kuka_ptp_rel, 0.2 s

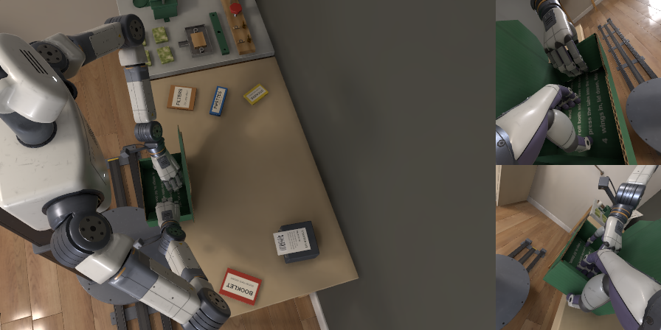R joints 51 43 -125 109 -23 -13 61, 234 -65 811, 2 16 -99, 9 98 16, 42, tips 15 19 124, 21 76 126, 4 76 125, -12 80 122, -27 74 109. L joints 55 39 -125 106 -2 -20 51, 275 73 796, 0 -1 -100, -22 97 -1, 69, tips 14 -5 124, 21 -88 125, 4 -88 125, -12 -89 121, -27 -91 109. Torso joints 867. Base. Camera 258 -514 2268, 20 34 -92, 94 -35 8

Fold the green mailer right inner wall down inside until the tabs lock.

R: PTP_REL {A1 2.54, A2 -1.34, A3 -3.13, A4 0.53, A5 1.95, A6 -2.23, A7 0.21}
R: GRIP(33.6)
R: SET_thumb({thumb_x 0.1, thumb_y 1.5, thumb_z -0.6})
R: SET_index({index_x 0.2, index_y -1.8, index_z -0.8})
R: SET_middle({middle_x 0.0, middle_y -2.3, middle_z -1.0})
R: SET_ring({ring_x 0.0, ring_y -1.0, ring_z 0.0})
R: SET_little({little_x 0.0, little_y -2.6, little_z 0.0})
L: GRIP(66.5)
